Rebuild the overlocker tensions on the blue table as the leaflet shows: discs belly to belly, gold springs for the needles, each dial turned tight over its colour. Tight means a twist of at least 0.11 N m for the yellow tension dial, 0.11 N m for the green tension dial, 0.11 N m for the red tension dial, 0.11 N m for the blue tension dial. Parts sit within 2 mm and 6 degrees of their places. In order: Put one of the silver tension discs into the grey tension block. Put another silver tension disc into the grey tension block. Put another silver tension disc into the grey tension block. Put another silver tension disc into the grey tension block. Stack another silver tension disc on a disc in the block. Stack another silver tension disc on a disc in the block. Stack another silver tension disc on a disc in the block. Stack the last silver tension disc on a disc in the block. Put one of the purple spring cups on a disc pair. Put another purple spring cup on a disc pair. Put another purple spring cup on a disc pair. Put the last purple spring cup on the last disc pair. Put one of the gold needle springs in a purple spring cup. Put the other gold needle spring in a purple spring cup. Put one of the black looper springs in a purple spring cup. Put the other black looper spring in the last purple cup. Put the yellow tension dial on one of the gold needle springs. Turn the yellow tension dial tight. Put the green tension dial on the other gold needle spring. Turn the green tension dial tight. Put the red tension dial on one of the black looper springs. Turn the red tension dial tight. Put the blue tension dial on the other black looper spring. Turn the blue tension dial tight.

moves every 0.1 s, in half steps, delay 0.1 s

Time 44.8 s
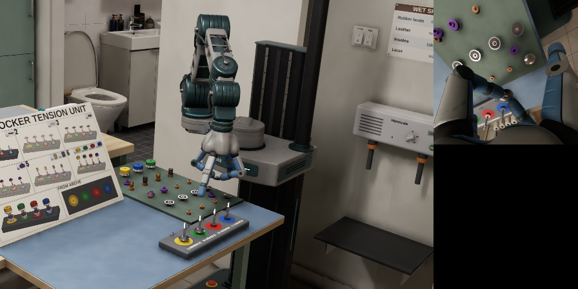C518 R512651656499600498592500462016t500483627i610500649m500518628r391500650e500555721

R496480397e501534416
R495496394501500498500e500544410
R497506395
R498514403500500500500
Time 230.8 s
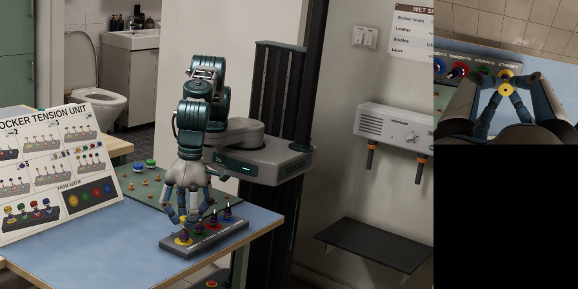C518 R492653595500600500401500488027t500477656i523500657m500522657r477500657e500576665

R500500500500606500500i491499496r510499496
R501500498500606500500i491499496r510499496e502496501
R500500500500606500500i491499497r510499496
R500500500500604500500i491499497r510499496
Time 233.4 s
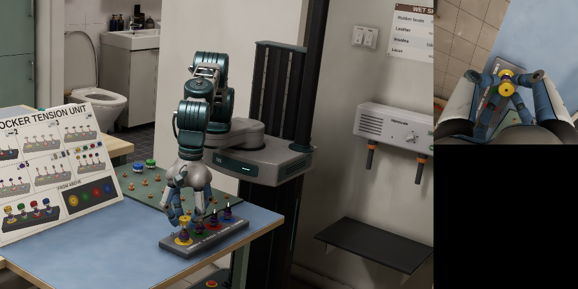C518 R493653595500600500430500572037t500472657i528500658m500528657r472500657e501574665

R500498500500390500500
R500500500500388500500e492512504
R500500500500388500500
R499500502500390500500
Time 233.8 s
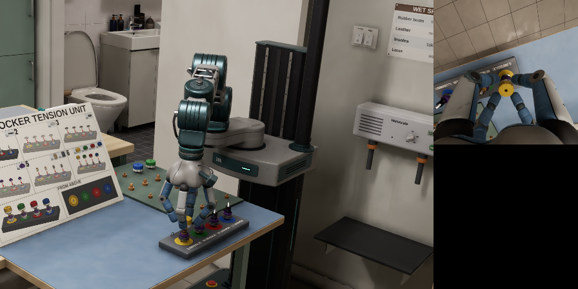C518 R492653595500600500400500500038t500471658i528500658m500528657r472500657e500576666

R500500500500390500500
R500500500500388500500
R499500502500388500500e494512501
R500500500500390500500
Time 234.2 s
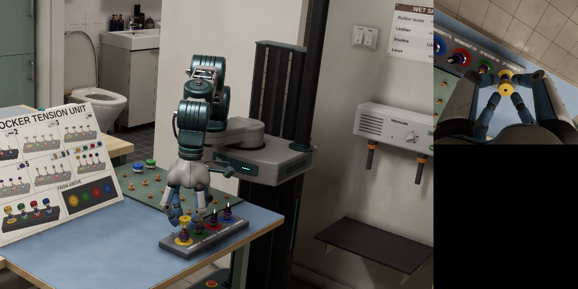C518 R492653595500600500431500428038t500471658i528500658m500528657r472500657e499577666

R500500500500390500500
R500500500500390500500
R500500500500390500500
R500500500500388500500e496514499
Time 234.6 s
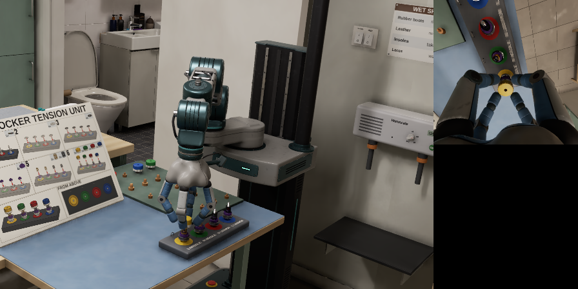C518 R492653595500600500503500400038t500471658i528500658m500528657r472500657e498578666

R500500500500388500500
R500500500500390500500
R501500498500390500500
R500500500500390500500
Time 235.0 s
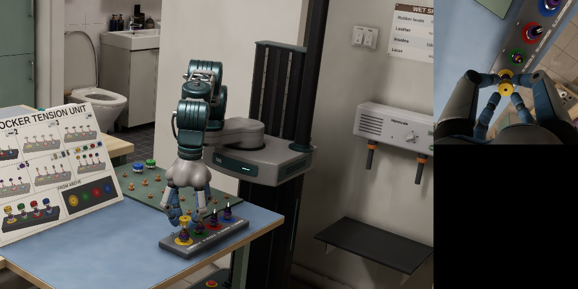C518 R493653595501600500574499433038t500471658i528500658m500528657r472500657e498580666

R499500502500390500500
R499498502499388502500
R500500500499388502500e499512502
R500500500500390500500
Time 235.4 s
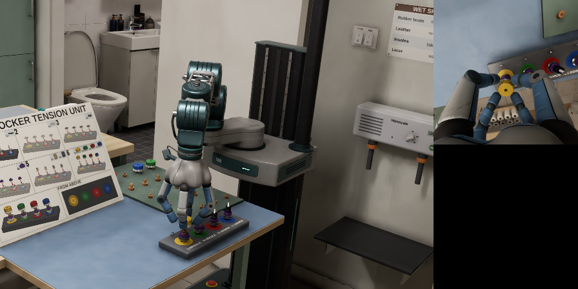C518 R492653595500600500600500507038t500471658i528500658m500528657r472500657e497582667

R500500500500390500500
R501500498500388500500
R503500500500400500500
R502500501500420500500
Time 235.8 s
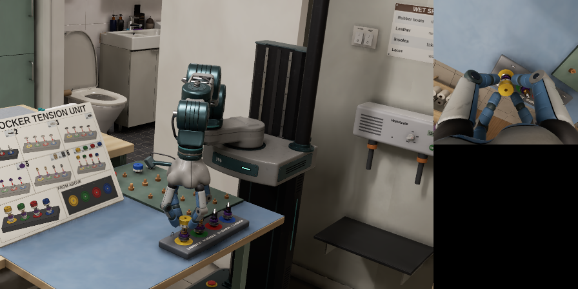C518 R493653595500600500566499575038t500471658i528500658m500528657r472500657e497583666

R499500502500446500500
hold
R500500500500494500500
hold
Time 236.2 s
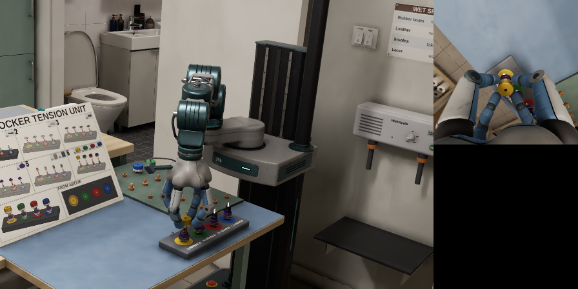C518 R492653595500600501546499589038t500471658i528500658m500528657r472500657e497583666

hold
Rt500506500i495500500m500495500r505500500
hold
Rt500506500i495500500m500495500r505500500
Rt500504500i495500500m500495500r505500500
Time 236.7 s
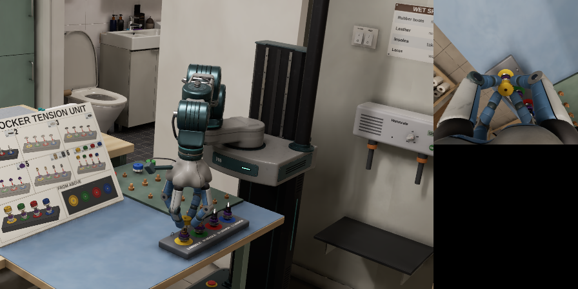C518 R492653595500600500546499589029t500476658i525500658m500524658r476500658e497583667

Rt500502499i498500499m500499499r501500499
Rt500505497i494500497m500494497r506500497
Rt500508496i490500495m500490495r510500495
R500500500
R500498500500504500500t500507497
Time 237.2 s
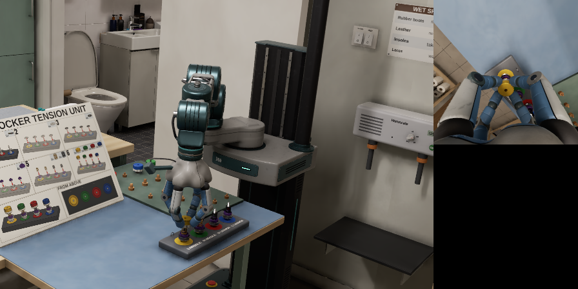C518 R492653595500600501546499589027t500477657i523500657m500523657r477500657e497583666

R500498500500524500500e499504502
R500498500499550502500
R500498500499580502500
R500498500500602500500
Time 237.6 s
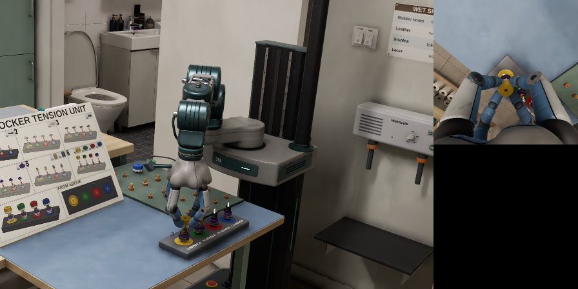C518 R492653595500600500573500568027t500477657i523500657m500523657r477500657e497583667

R500498500500610500500
R500498500500612500500
R500498500500612500500e500498500
R500498500500612500500
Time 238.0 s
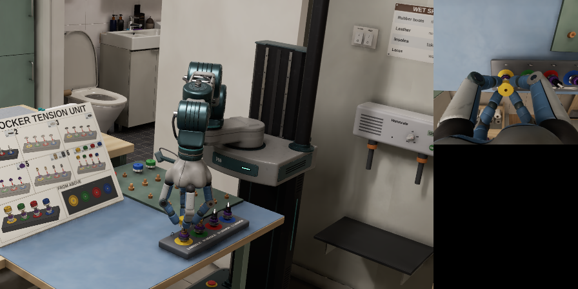C518 R492653595500600500600500495027t500477657i523500657m500523657r477500657e497582667

R500498500500612500500
R500498500500612500500
R500498500500612500500
R500498500500612500500e502494501
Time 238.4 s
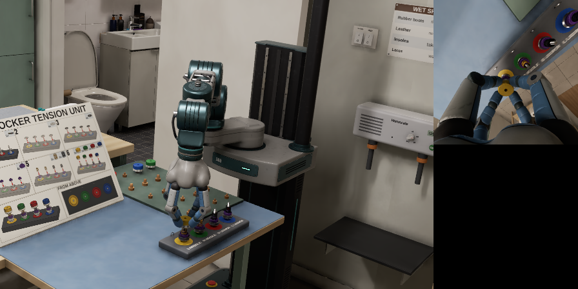C518 R492653595500600500565500424027t500477657i523500657m500523657r477500657e498580666

R502498501500612500500
R500498500500612500500
R500498500500612500500
R500498500500612500500e500498500
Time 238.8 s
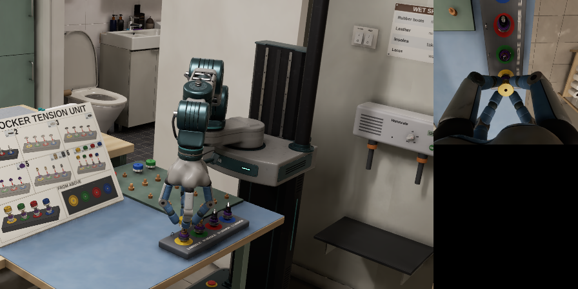C518 R492653595500600500490500400027t500477657i523500657m500523657r477500657e499578666

R500498500500612500500
R500498500500612500500
R501498498500612500500
R500498500498612499500
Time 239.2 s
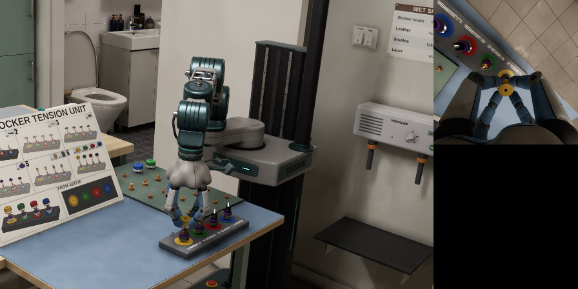C518 R492654595500600501421500438027t500477657i523500657m500523657r477500657e499577666

R500498500498612499500
R500498500500612500500e502496501
R501498498500612500500
R500498500500612500500
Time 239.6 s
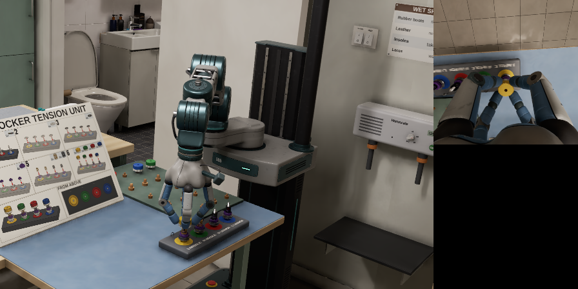C518 R492654595500600500401500515027t500477657i523500657m500523657r477500657e500576666

R500498500500612500500
R500498500500612500500
R500498500500612500500
R500498500500608500500e503496500
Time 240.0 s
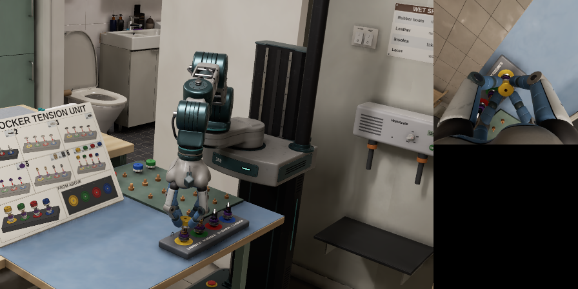C518 R492654595500600500442500582027t500477657i523500657m500523657r477500657e501573665

R500498500500590500500
R500498500500568500500
R500498500500540500500
hold
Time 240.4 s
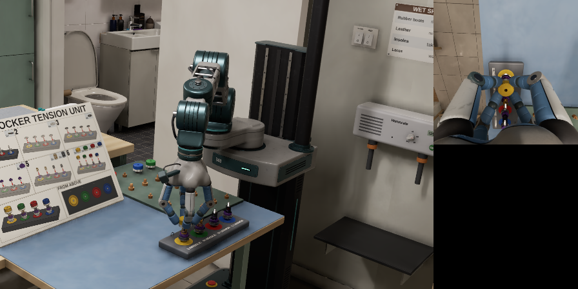C518 R492654595501600500490500599027t500477657i523500657m500523657r477500657e501573665

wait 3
R500496500
hold
hold
Rt500503499i496500498m500496498r504500498
Rt500499500i500500499m500499500r501500500
Rt500498500i502500500m500502500r498500500
R500496500t500496500i504500500m500504500r496500500
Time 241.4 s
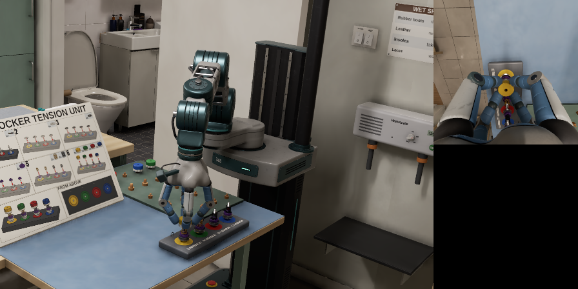C518 R492653595500600500490500600029t500476658i524500657m500524657r476500657e501573665

hold
Ri502500500
Rt500498500i501500500r498500500
hold
R499500502500486500500i501500500m500501500
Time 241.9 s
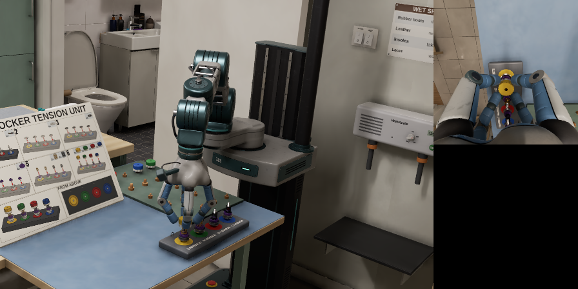C518 R493653595500600500490500600036t500472658i528500657m500528657r473500657e501573665

R499500502500464500500
R500500500500436500500
R501500498500408500500
R502500501500394500500
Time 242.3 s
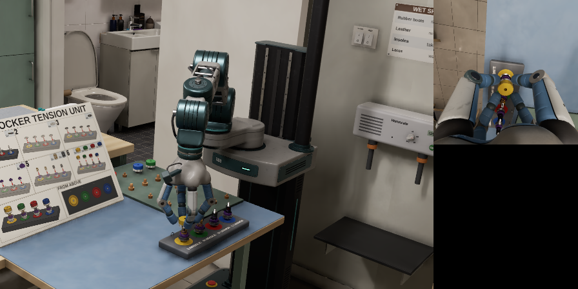C518 R492653595500600500458500591038t500472658i528500657m500528657r472500657e501573665

R499500502500388500500e492510504
R499498502500388500500
R500500500500388500500
R501500498500388500500
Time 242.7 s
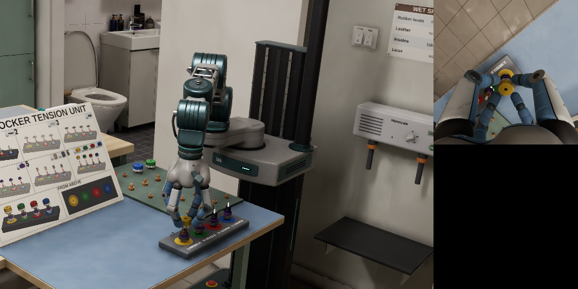C518 R492653595500600500406500533038t500472658i528500657m500528657r472500657e500575665

R500500500500388500500
R497500500500388500500e493514505
R500500500500388500500
R500500500500388500500
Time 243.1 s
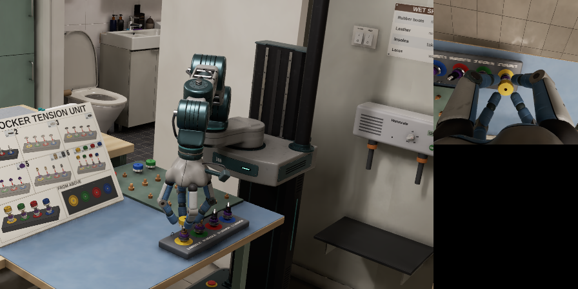C518 R492653595500600500411500454038t500472658i528500657m500528657r472500657e499577666

R500500500500388500500
R500500500500388500500
R500500500500388500500
R500500500500388500500e496512499
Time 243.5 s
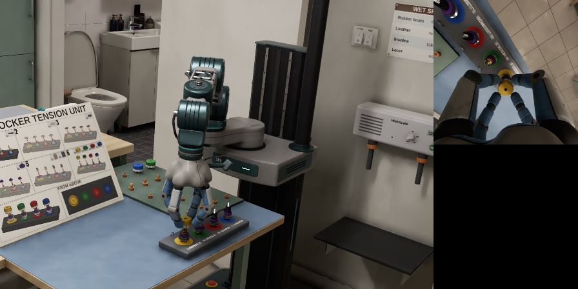C518 R492653595500600500472500404038t500472658i528500657m500528657r472500657e499578666

R500500500500390500500
R499500502500390500500
R500500500500388500500
R503500500500388500500e497512500
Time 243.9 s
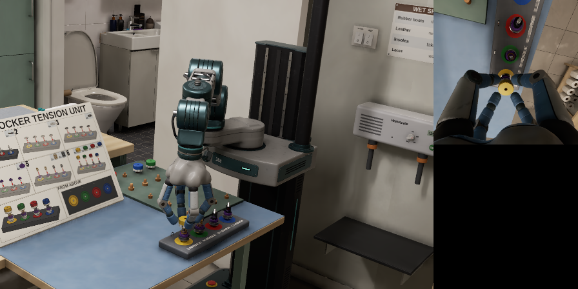C518 R492653595500600500550500413038t500472658i528500657m500528657r472500657e498579667

R500500500500388500500
R499500502500388500500
R500498500500388500500
R503500500500388500500
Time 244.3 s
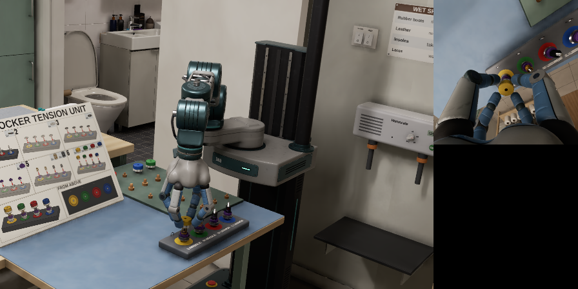C518 R492653595501600500597499476038t500472658i528500657m500528657r472500657e497581667

R500500500499388502500
R500500500499388502500e500512503
R500500500500388500500
R500500500500400500500
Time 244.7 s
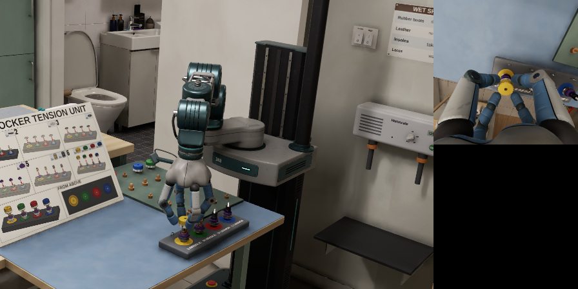C518 R492653595500600500584500554038t500472658i528500657m500528657r472500657e497583667

R500500500500418500500
R500500500500446500500
R500500500500476500500
R500500500500494500500
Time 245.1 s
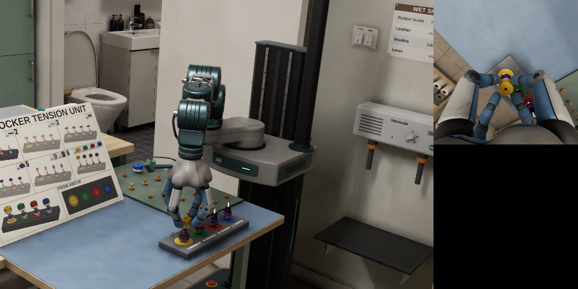C518 R492653595500600500546500589038t500472658i528500657m500528657r472500657e497584667

hold
hold
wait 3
R500502500
hold
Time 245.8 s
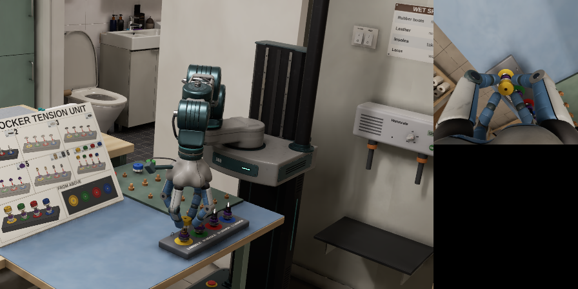C518 R493653595500600500546500589038t500472658i528500657m500528657r472500657e497584667

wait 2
Rt500505500i496500500m500496500r504500500
hold
Rt500505500i496500500m500496500r504500500
Rt500505500i496500500m500495500r505500500
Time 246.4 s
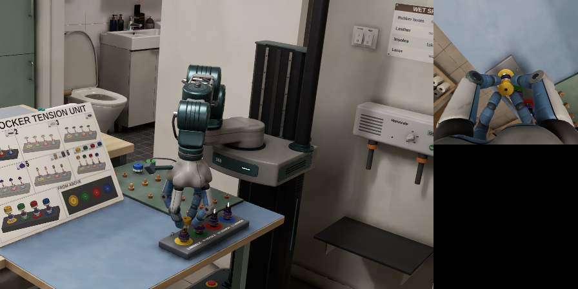C518 R493653595500600500546500589031t500476658i526500657m500525657r475500657e497584667

Rt500500499i500500501
Rt500502499i499500500m500499500r501500500
R499502502t500505497i494500497m500495497r505500497
Rt500507497i491500496m500493496r507500496
R500500500500514500500
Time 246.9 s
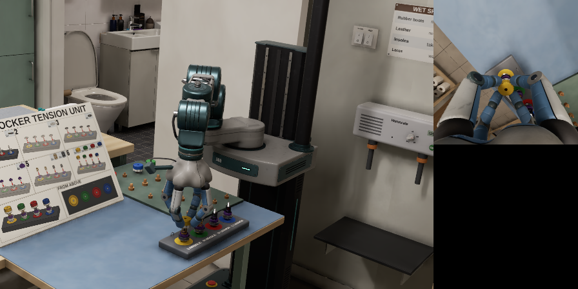C518 R493653595500600500546500589028t500477657i524500657m500524657r477500657e497584667

R500500500500536500500t500506498m500493497
R500500500500566500500
R500500500500592500500i492500497m500492497r507500497e500498500
R500500500500606500500t500506498r508500497
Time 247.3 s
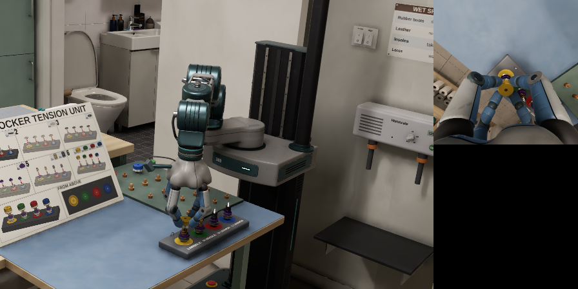C518 R492654595500600500573500568027t500477657i524500657m500523657r477500657e497583667

R500500500500610500500
R500500500500612500500e500496503
R500500500500612500500
R500500500500612500500
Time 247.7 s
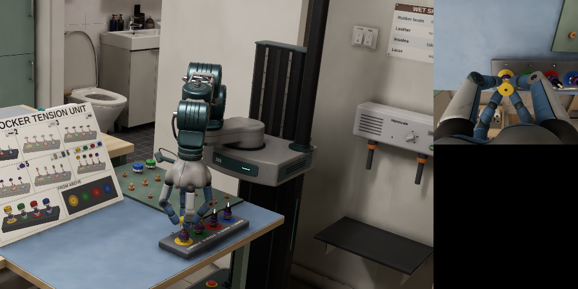C518 R492653595500600500600500496027t500477657i524500657m500523657r477500657e497582667

R502500501500612500500
R502500501500612500500
R500500500501612498500
R500500500501612498500e498500499
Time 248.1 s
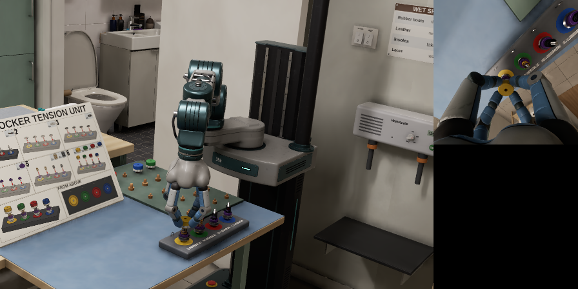C518 R492654595500600500566500425027t500477657i524500657m500523657r477500657e498580666

R500500500500612500500
R500498500500612500500
R501498498500612500500
R500500500500612500500
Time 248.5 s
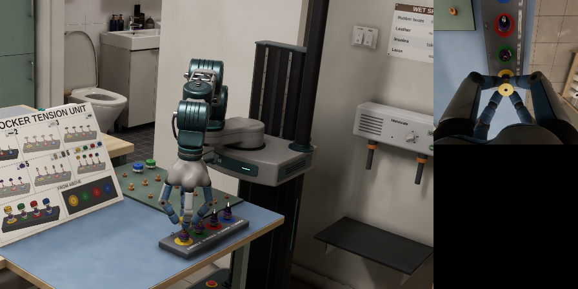C518 R492654595500600500491500400027t500477657i524500657m500523657r477500657e499578666

R500500500500612500500e500496500
R501498498500612500500
R501498498500612500500
R500500500500612500500
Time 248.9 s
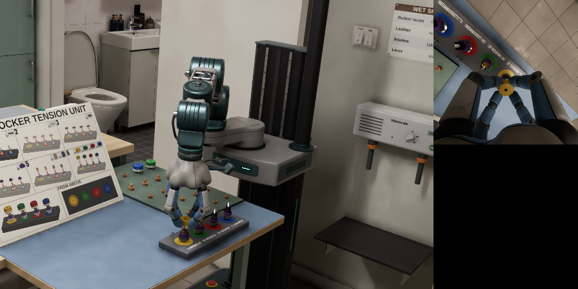C518 R492654595500600501422500438027t500477657i524500657m500523657r477500657e499577666

R500498500499612502500e503496500
R500498500499612502500
R500498500500612500500
R500500500498612499500
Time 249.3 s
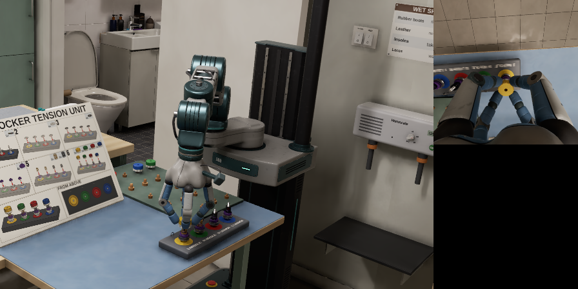C518 R492654595500600500401500514027t500477657i524500657m500523657r477500657e500576665

R500498500500612500500
R500498500500612500500
R500500500500612500500
R500498500500600500500e503496500
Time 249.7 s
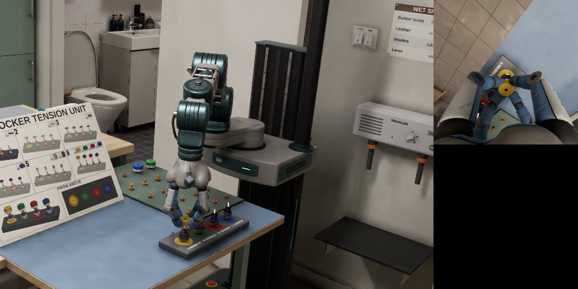C518 R493654595500600500442500581027t500477657i524500657m500524657r477500657e501573665

R500498500500582500500
R500498500500554500500
R500498500500524500500
hold
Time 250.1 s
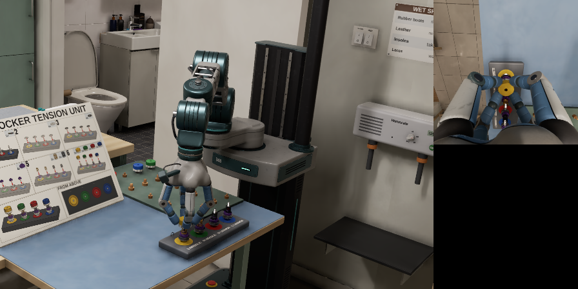C518 R493654595501600500489500599027t500477657i524500657m500524657r477500657e501573665

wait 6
Rt500503499i496500498m500496498r504500498
Rt500501500i501500500m500501500r501500500
Rt500498500i502500500m500502500r498500500
Rt500496500i504500500m500504500r496500500
Rt500496500
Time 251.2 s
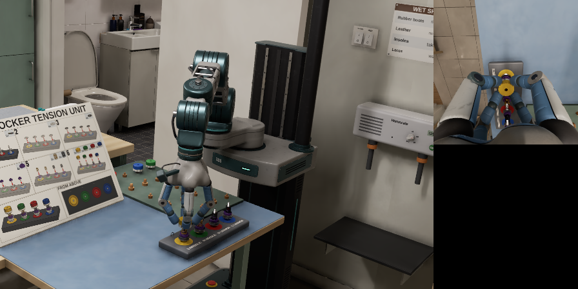C518 R492653595501600500489500599032t500475658i526500657m500526657r475500657e501573665

Rt500496500i502500500
Ri501500500r498500500
hold
R500500500500488500500
R500500500500464500500r499500500
